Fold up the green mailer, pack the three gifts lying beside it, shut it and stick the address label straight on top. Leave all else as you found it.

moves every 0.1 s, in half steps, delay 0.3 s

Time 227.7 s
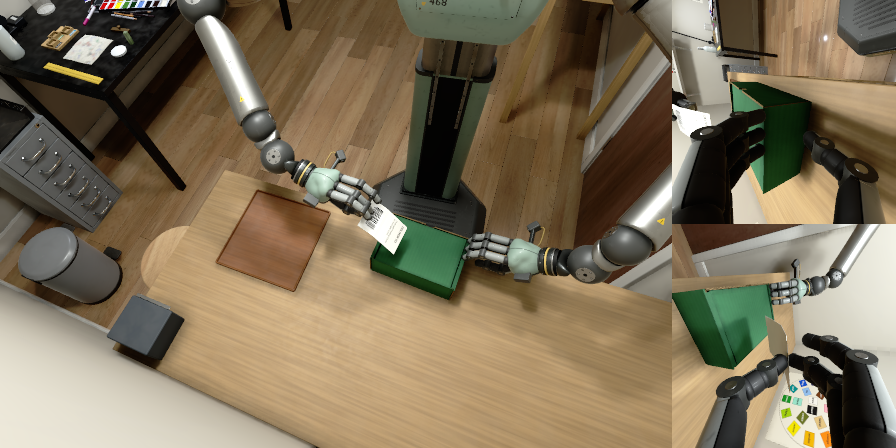C562 R505691357585531457528405486000t500496642i523529647m500511645r477529647e418623446 L565725342424555534550583476043t500531645i523471647m500471647r477471647e659639366

R561514475e526516448 Lm500509498
R520504492e510510484
hold
Li500511498
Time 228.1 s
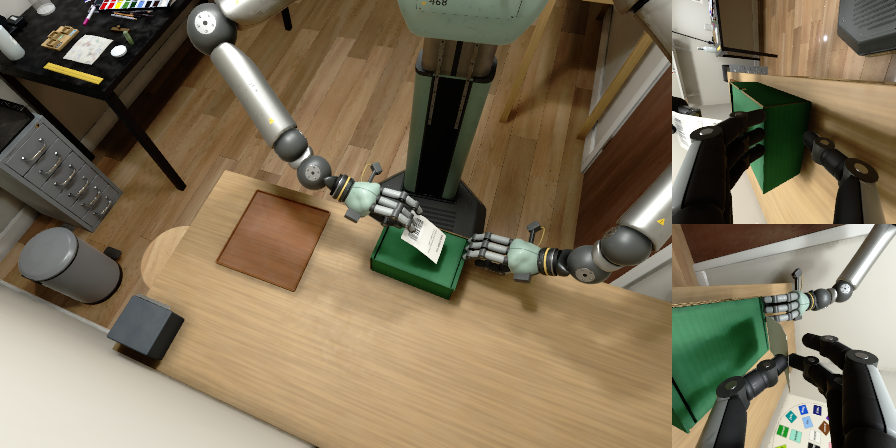C562 R525695349586534461530406485000t500496642i523529647m500511645r477529647e425628430 L565725342424555535550583476043t500531645i523470647m500471647r477470646e659639366

Lr500507499
hold
R499500498
hold
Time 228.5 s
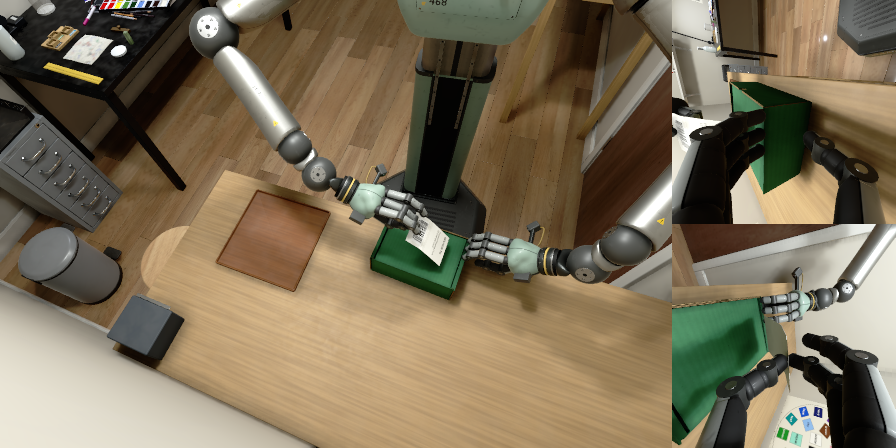C562 R524695350585534461530406485000t500496642i523529647m500511645r477529647e425628431 L564725342424555534550583476043t500531645i523471646m500471646r477471646e659639366

Lm500509499
hold
hold
R502514499 Lr500508500
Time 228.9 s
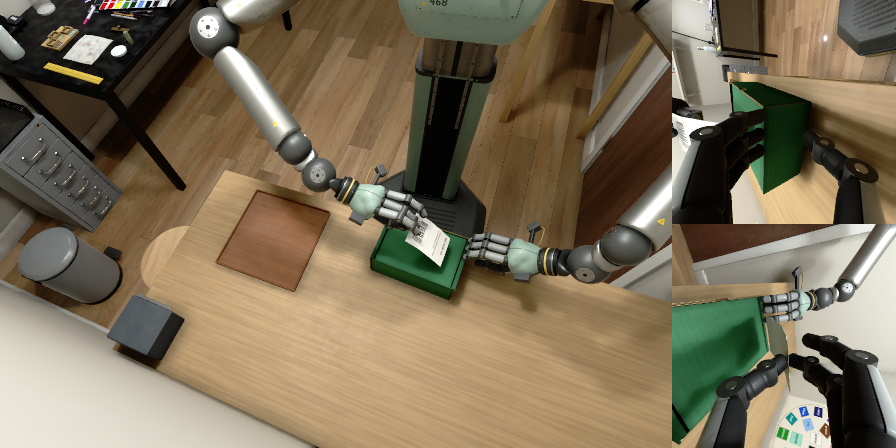C562 R524695349585534461530406485000t500496642i523529647m500511645r477529647e425628431 L565725342424555534550583476043t500531645i523471646m500471646r477471646e659639366

R503528497501500502500 Li500511499
R503534497
R500534500501500504500
R493532504503500510500
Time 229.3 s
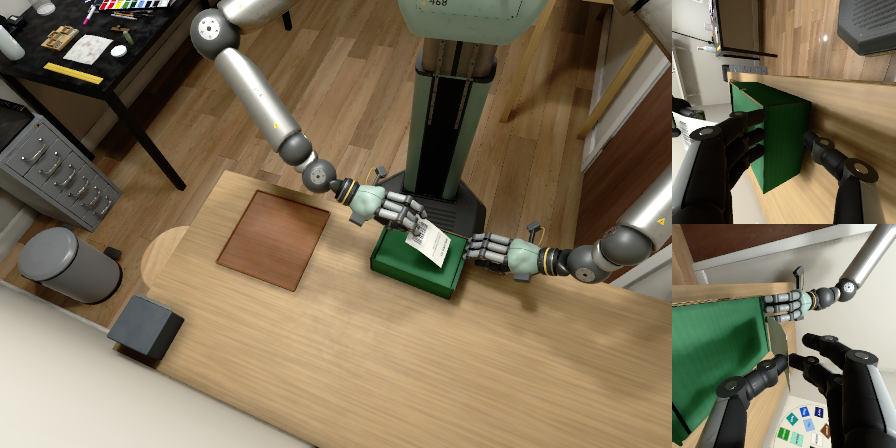C562 R525698349585534461531406485000t500496642i523529647m500511645r477529647e426630430 L565725342424555534550583476043t500531645i523471647m500471647r477471647e659639367

R488530508507500515500
R485528507507500517500 Li500511498
R487528506510500520500 Lr500508498
R487528506511500524500e506476477 Lm500510498
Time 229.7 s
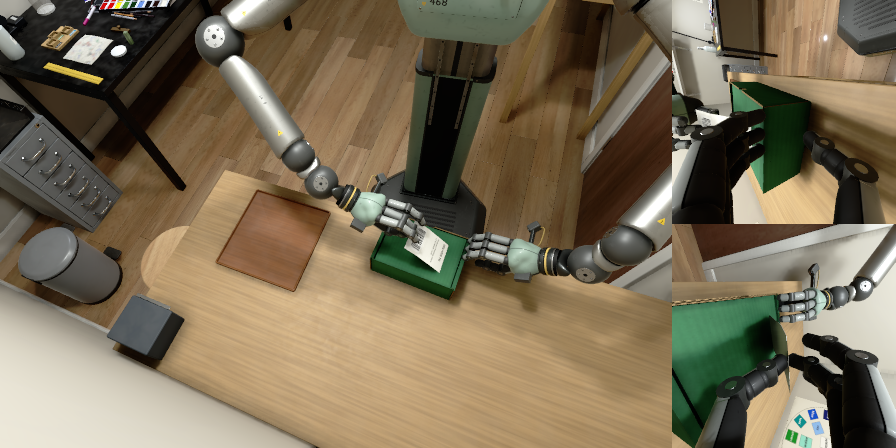C562 R523705349583540462537409483000t500496642i523529647m500511645r477529647e427631428 L565725342424555534550583476043t500531645i523471647m500471647r477471647e659639367

R490526507512498526500
R493516504508498519500
hold
Li500511498
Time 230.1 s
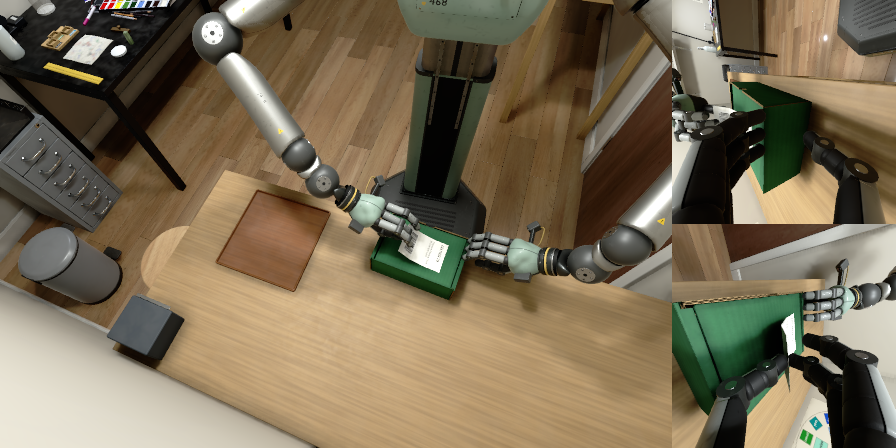C562 R521712351575556466551417476000t500496642i523529647m500511645r477529647e428626424 L565725342424555534550583476043t500531645i523471647m500471647r477471647e659639367

hold
R502498499501502502500t500501499m500498499
R507492496510500518500m500499500
R515488493517500536500t500499500m500501500
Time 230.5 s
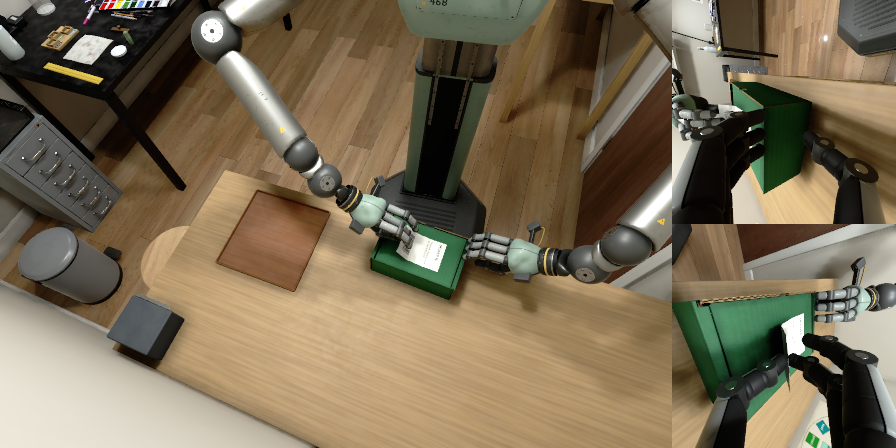C562 R520713351574559467554419475000t500496642i523529647m500511645r477529647e428626424 L565725342424555534550583476043t500531645i523471647m500471647r477471647e659639366

R520486490520500544500i500501500r500501500
R520488490520500546500t500498500i500502500m500501500r500502500e562440414 Li500510498r500507499
R520490490520500546500m500502500e580438406
R520494490520500546500t500496500i500504500m500504500r500504500
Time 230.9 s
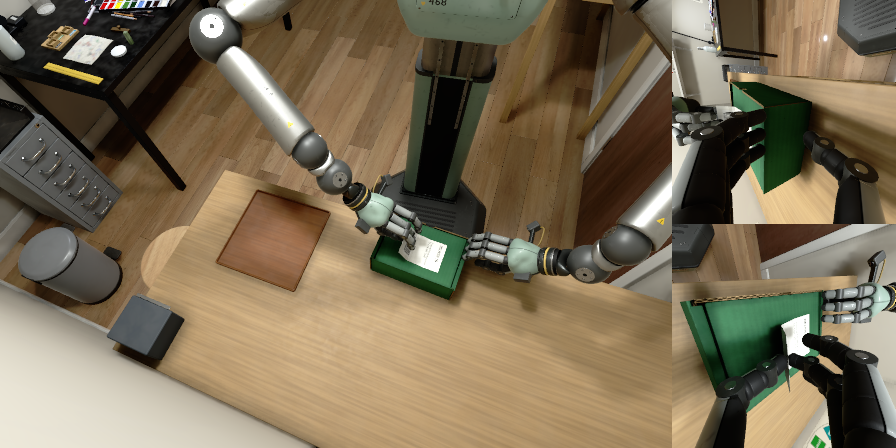C562 R522711350559576473569435468000t500495642i523529647m500512645r477529647e433618414 L564725342424555534550583476042t500531645i523471647m500471646r477471646e659639366

R520498490522500545500t500488501i500507500m500510500r500507500
R520500490522500544500t500477502i500510500m500513501r500510500 Lm500509498
R519504492520500544500t500469501i500511500m500515501r500511500
R517510493519500542500t500466500i500512500m500514501r500512500
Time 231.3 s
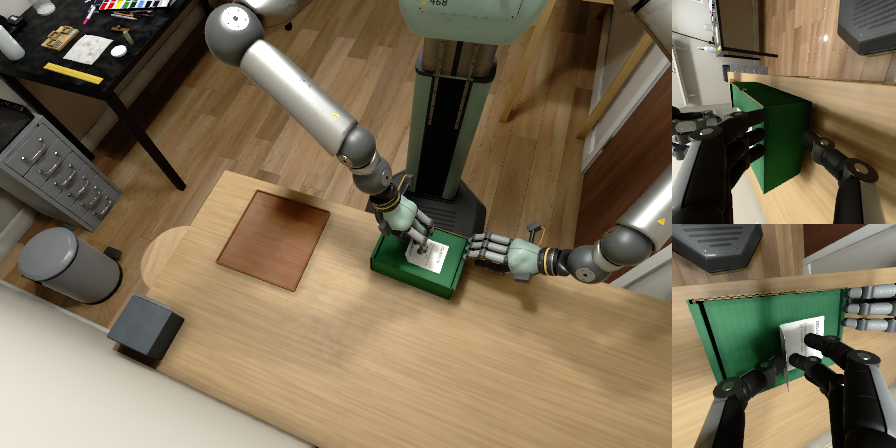C562 R526711348530595487586467460007t500491642i523533647m500516645r477533647e452606396 L565725342424555534550583476043t500531645i523471647m500471647r477471647e659639367

R517516493519500542500t500467498i500512500m500513501r500512500e640496451
R513518494518498538500t500472496i500511500m500512500r500511500e640506465
R508510498510498524500t500480497i500506500r500506500
R502504501503500510500t500496500i500502500r500502500
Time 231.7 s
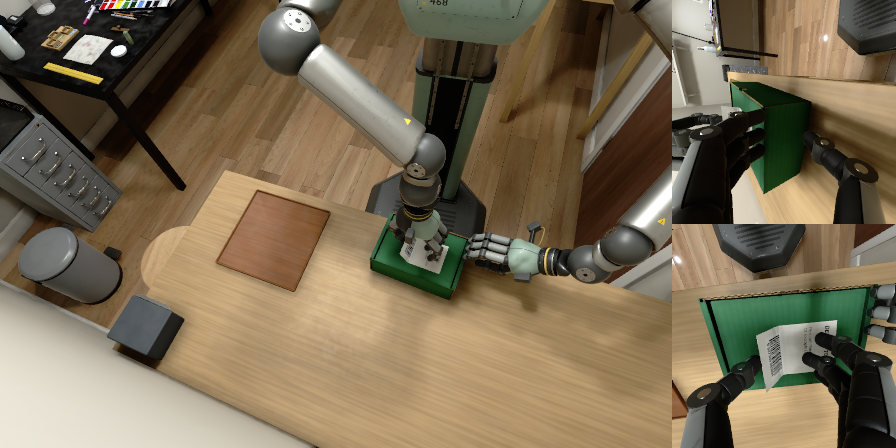C562 R529714347498600501591502458057t500458644i523547647m500533647r477547647e479603383 L565725342424555534550583476043t500531645i523471646m500471646r477471647e659639367

R495500504t500510503i500499500
Rt500515504i500498500m500501500
Ri500497500
Rt500507501i500497500
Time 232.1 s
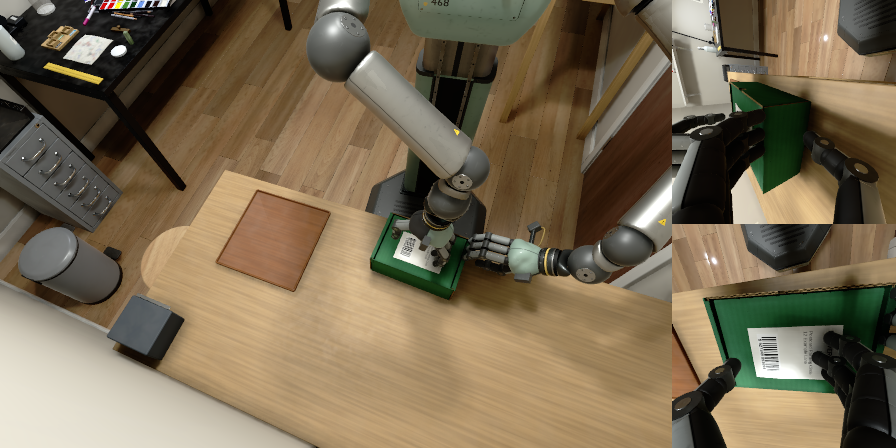C562 R530715346487599506590514458078t500445642i523552647m500540646r477553647e490604381 L565725342424555534550583476043t500531645i523471646m500471646r477471647e659639367

Rt500504500i500497500r500499500
Ri500497500 Lm500510499
Ri500497500
Ri500497500
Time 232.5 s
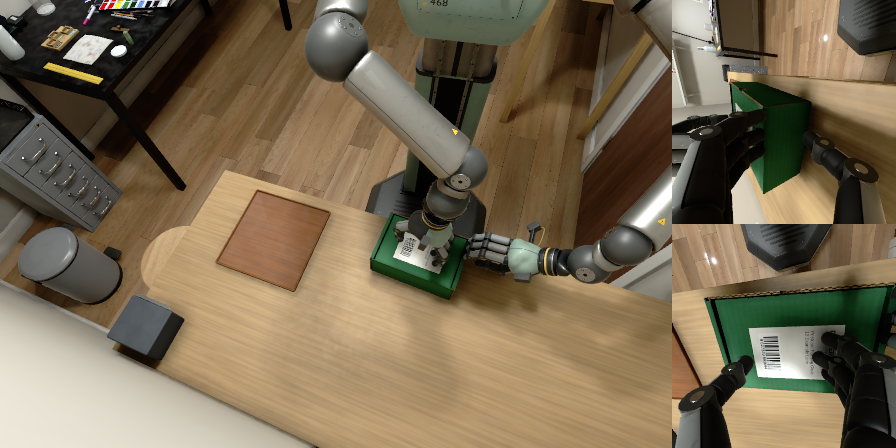C562 R530715346487599506590514459067t500456645i523549647m500541646r477552647e490604381 L565725342424555534550583476043t500531645i523471646m500471646r477471647e659639367

Ri500497500
Ri500497500
Ri500497500
R499502502498500501500i500497500
R498508507495500504500i500497500 Li500511498
R494506508494498502500
R492496507499498498500i500498500
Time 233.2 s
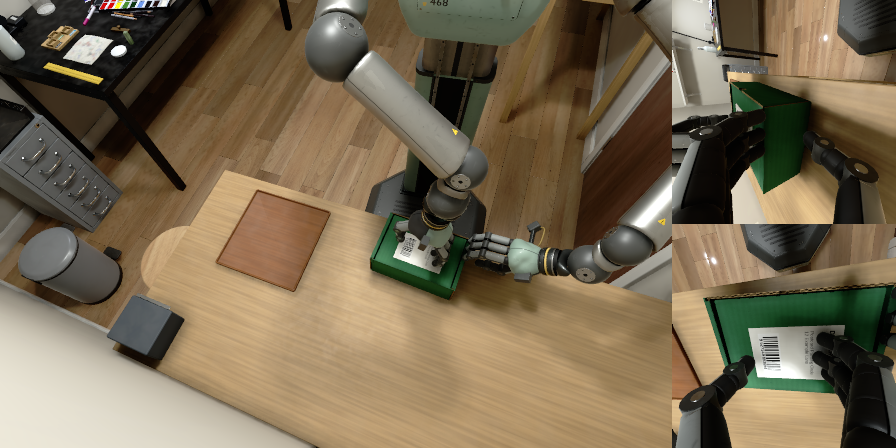C562 R530715346487599505590514458066t500457645i523544647m500541646r477552647e490604381 L565725342424555534550583476043t500531645i523471646m500471647r477471647e659639367

R489490505507500496500
R486488502513502494500
R486498502513500494500r500499500
R492512502507500496500r500498500
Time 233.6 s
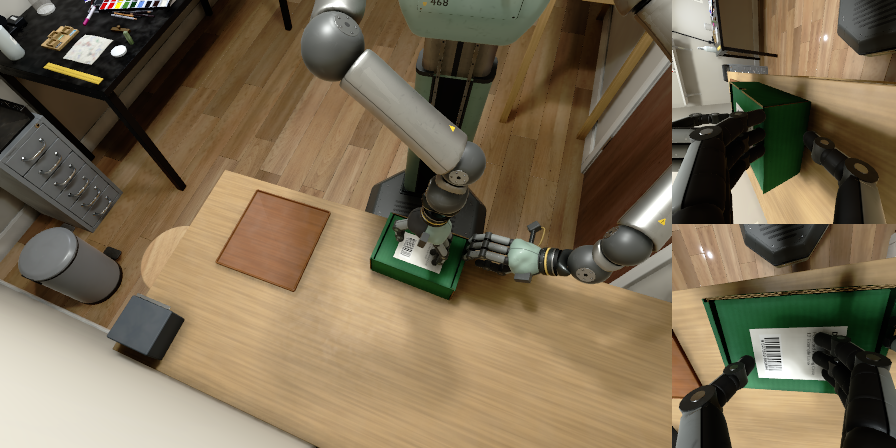C562 R529715347488599503590512459066t500457645i523542647m500541646r477552647e488603382 L565725342424555534550583476043t500531645i523471646m500471647r477471647e659639367

R499518502498500501500r500497500
R500510506485500507500r500497500
R494504508486500509500
R488492508499500502500r500498501
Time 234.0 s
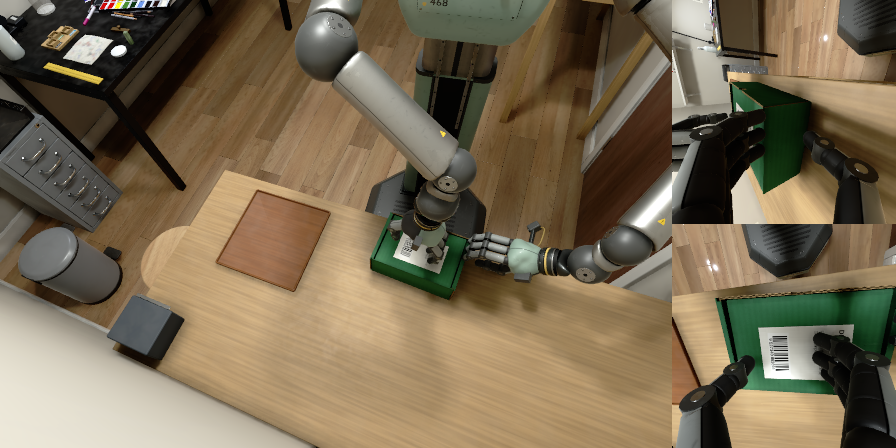C562 R527715348491599509591512459066t500457645i523541647m500541646r477550646e486604382 L565725342424555534550583476043t500531645i523471646m500471647r477471647e660639367

R479484506510500497500
R473488508513500494500 Lm500510498
R476500510511500495500r500498500 Li500512498
R487514506r500498500
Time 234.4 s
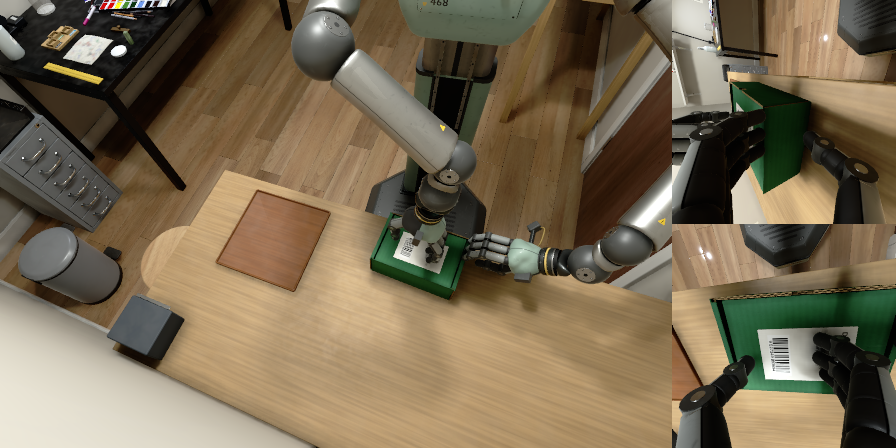C562 R526715349489599504590512459066t500457645i523541647m500541646r477548646e483603382 L565725342424555534550583476043t500531645i523471646m500471647r477471647e659639367

R497518503497500503500r500497500
R502510506486500509500r500497500
R496504507486500509500
R488492508499500502500
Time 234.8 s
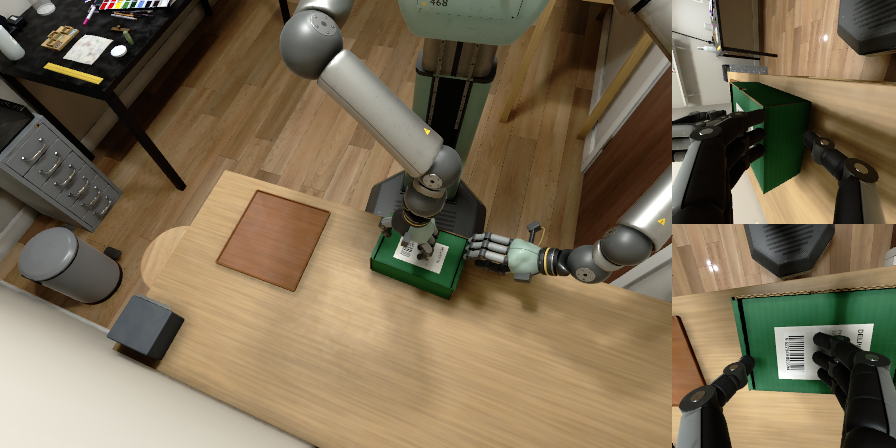C562 R522715350492599509591511459066t500457645i523541647m500541646r477546646e481604383 L565725342424555534550583476043t500531645i523471646m500471647r477471647e660639367

R480486508510500497500r500498501e490484503
R475488508513500494500e485490505 Li500512499
R477500507511500495500r500498500e489502504
R487512506
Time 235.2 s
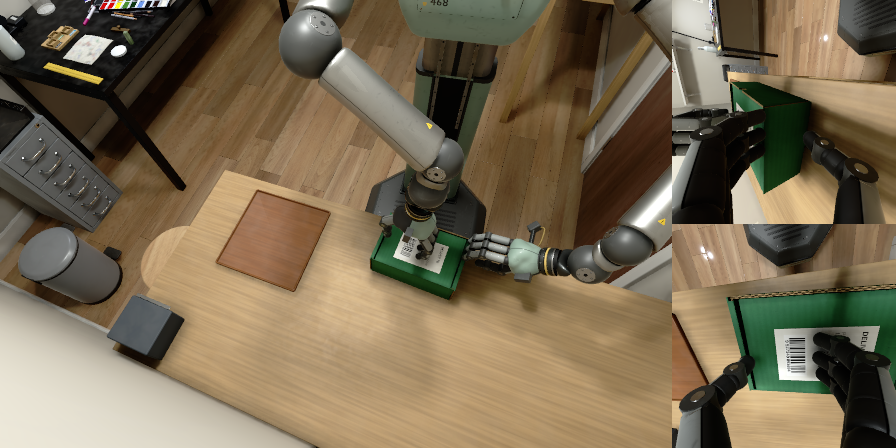C562 R521715351489599504590512459066t500457645i523541647m500541646r477544647e479602383 L565725342424555534550583476043t500531645i523471646m500471647r477471647e659639367

R497516503497500503500r500498500
R501510504485500507500r500498500 Li500511498
R496502507485500507500
R487492506497500503500
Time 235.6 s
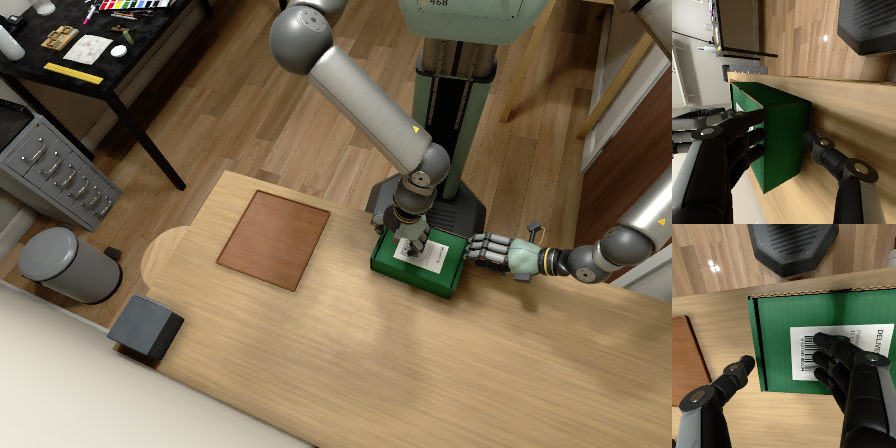C562 R518715352492599509591511460066t500457645i523541647m500541646r477542646e477602384 L565725342424555535550583476043t500531645i523471647m500471647r477471647e659639366

R479484506508502498500
R475488508513502494500
R478500509511500495500
R487514506
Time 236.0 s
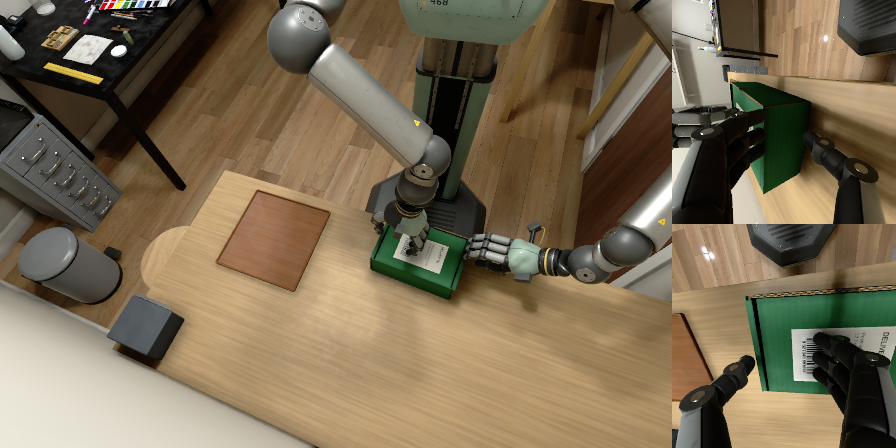C562 R516715353489599503590512459066t500457645i523541647m500541646r477541647e474601385 L565725342424555535550583476043t500531645i523471647m500471647r477471647e659639366

R497518503499500502500
R501510504489500505500
R497506505486500509500
R497504503r500502501
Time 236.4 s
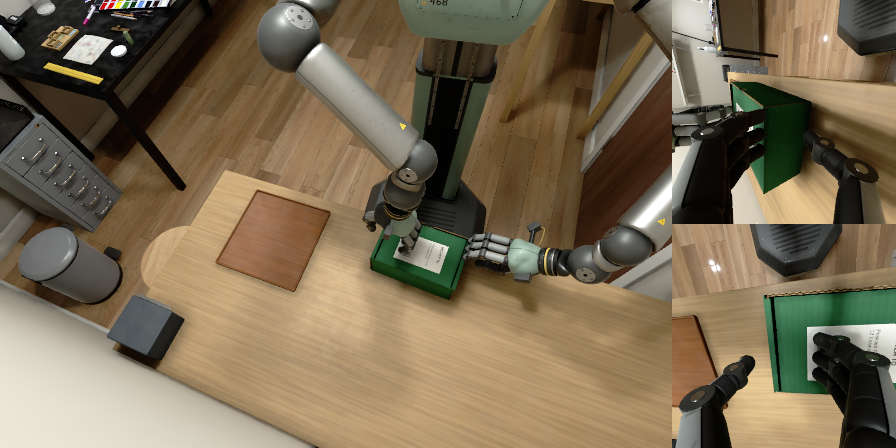C562 R513715354492599509591511459066t500457645i523541647m500541646r477540646e472602385 L565725342424555535550583476043t500531645i523471647m500471647r477471647e659639366

Rr500502501
hold
Rr500502500 Lr500507498
R496506501502500499500
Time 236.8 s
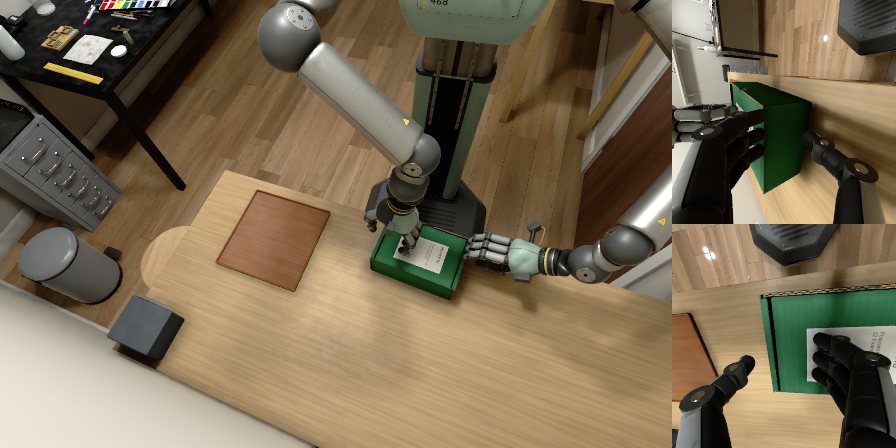C562 R513716354488599502590511459066t500457645i523541647m500541646r477540647e472602386 L565725342424555534550583476043t500531645i523471647m500471647r477471647e659639366

R496510501506500498500r500503500
R496510501
R496510501504500501500
R498506501r500504501 Li500510498r500507499
R504496499r500504502
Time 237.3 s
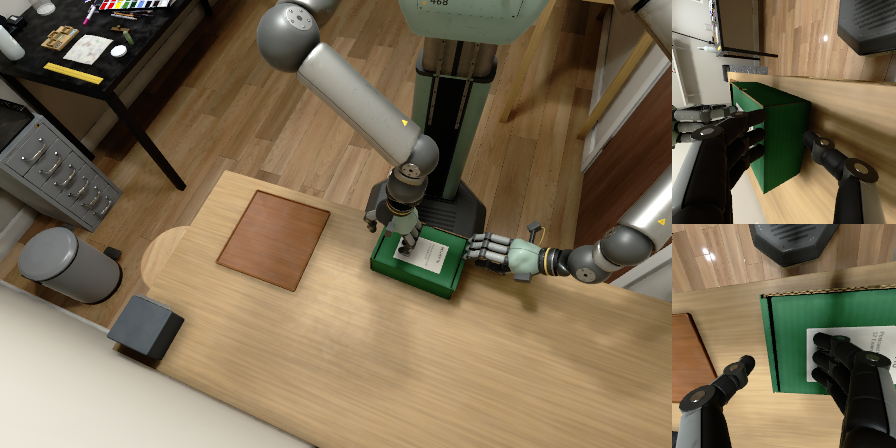C562 R513716354490599504591511459066t500457645i523541647m500540646r477540646e471602386 L565725342424555534550583476042t500531645i523471647m500471646r477471646e659639366

R511488495m500501501r500505502
R519486492502502501500
R522490491r500499500
R524496490504500499500r500497499
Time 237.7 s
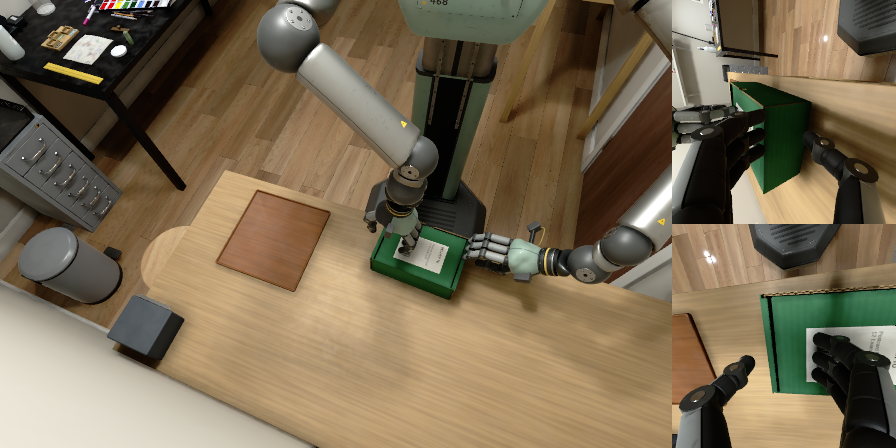C562 R514715354490599505591511459066t500457645i523541647m500541646r477542647e473602385 L565725342424555535550583476043t500531645i523471647m500471646r477471646e659639366

R519506492
R509518495504500499500
R501522502500500500500
R497514505493500504500e506504498
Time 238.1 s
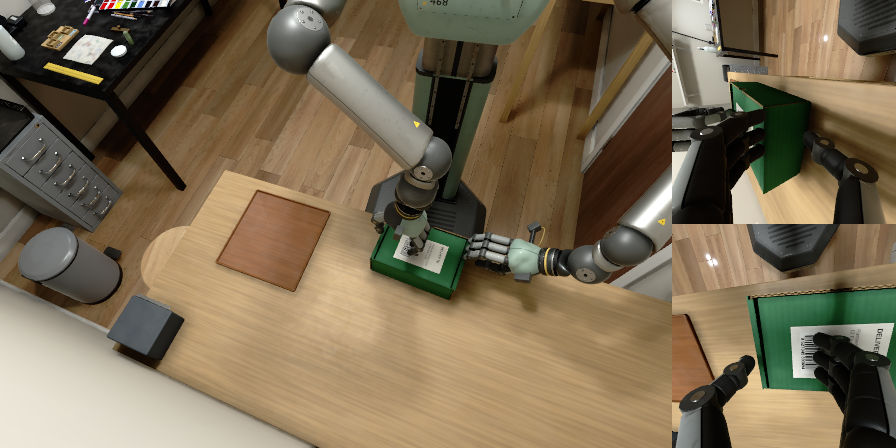C562 R519714352490599507590512459067t500457645i523541647m500541647r477542647e478603384 L565725342424555534550583476043t500531645i523471647m500471646r477471646e659639367

R497508505491500505500e512496498
R504496499499500502500r500502501e511492496
R511488495504500501500r500502501e515498495
R517486493506500500500r500501500e524500495
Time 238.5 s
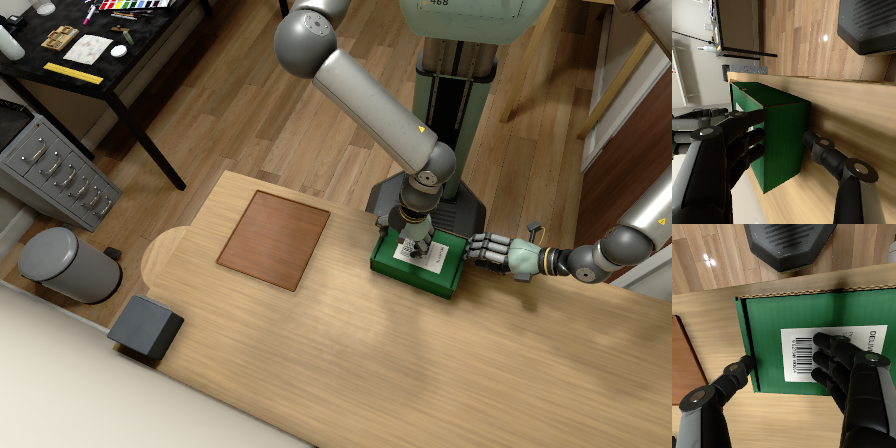C562 R520716351489599503590511459066t500457645i523541647m500541646r477540646e478603384 L565725342424555534550583476043t500531645i523471647m500471646r477471646e659638366

R522490491
R524496489504500499500r500499500
R518504490 Lr500508499
R507520496503500497500
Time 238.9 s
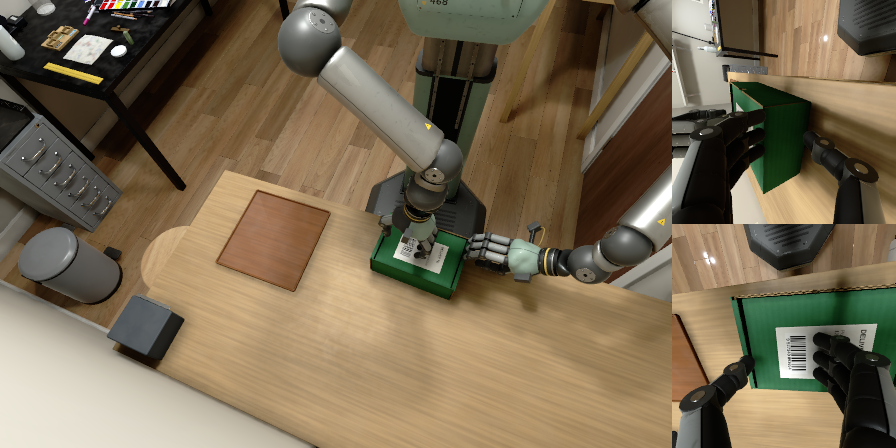C562 R523714350489599506590512459067t500457645i523541647m500541647r477542647e482602383 L565725342424555534550584476043t500531645i523471647m500471646r477471646e660639367

R500522500500500500500
R497514505491500505500
R499508504491500505500r500502501
R504496499499500502500
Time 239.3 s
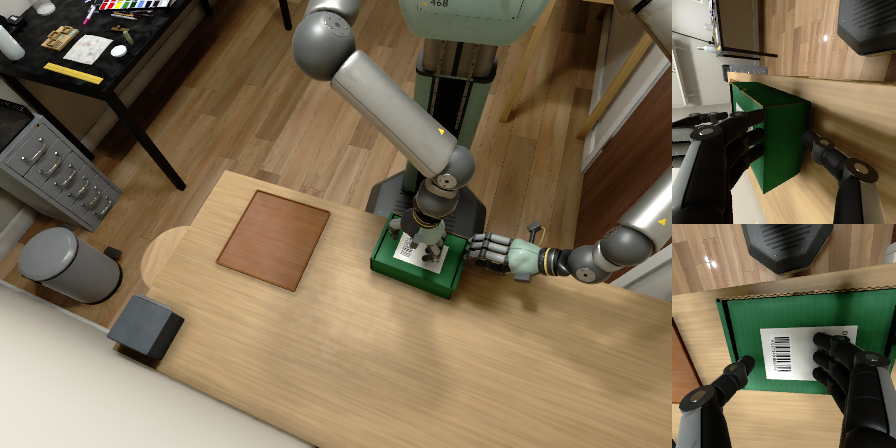C562 R527716348491599508591511459067t500457645i523541647m500541647r477540646e485604382 L565725342424555534550583476043t500531645i523471647m500471646r477471647e659639367

R509488495504500501500
R516486491506500500500
R520490492506500498500
R524496490 Lm500510499
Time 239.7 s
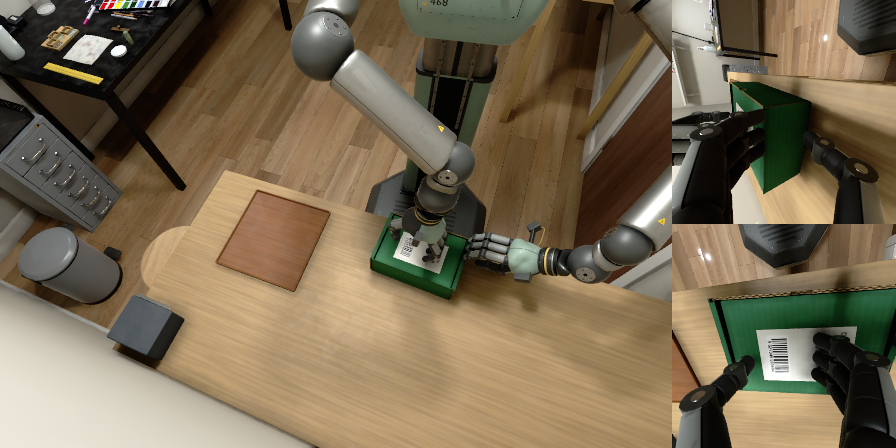C562 R528715348489599503590511459067t500457645i523541647m500541647r477541647e486604382 L565725342424555534550583476043t500531645i523471646m500471646r477471647e659639367

R520506492502500499500
R509518495504500499500
R500522500502500499500
R497514503494500502500
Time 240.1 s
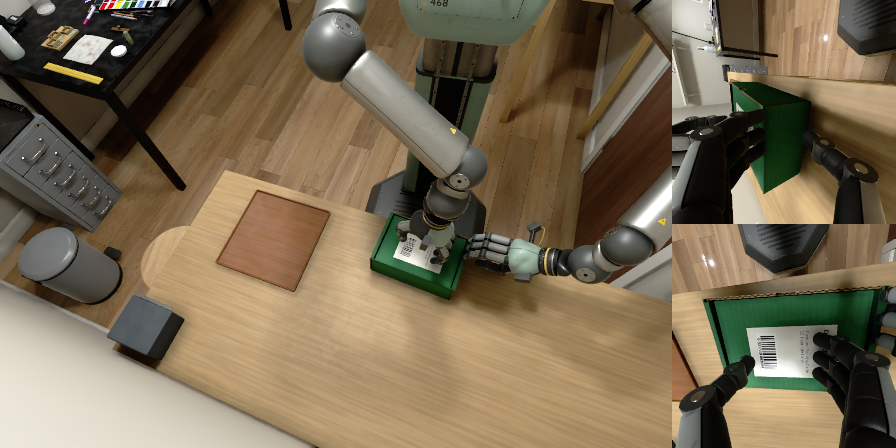C562 R532714346490599506590512459067t500457645i523541647m500541647r477541647e492605381 L565725342424555534550583476043t500531645i523471646m500471647r477471647e660639367

R495512504493500504500
hold
Rr500503501
R494510502501502504500
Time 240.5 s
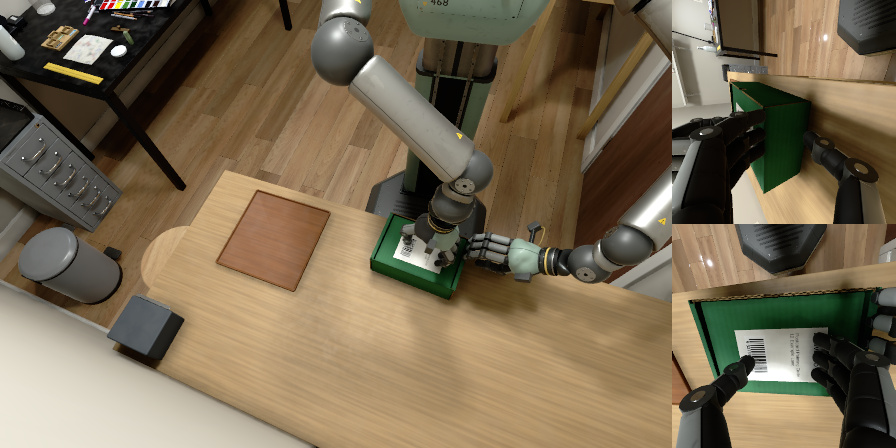C562 R534716345490599504591511459066t500457645i523541647m500541647r477539646e491606381 L565725342424555534550583476043t500531645i523471647m500471647r477471647e659639367

Rr500504501
hold
R489490505t500497500i500503500m500503500r500508501 L502512506t500503500i500507498m500505498r500504499
R479452513502500499500t500494500i500507500m500508500r500513501e476460505 L504500505t500507501i500502499m500501499r500499500
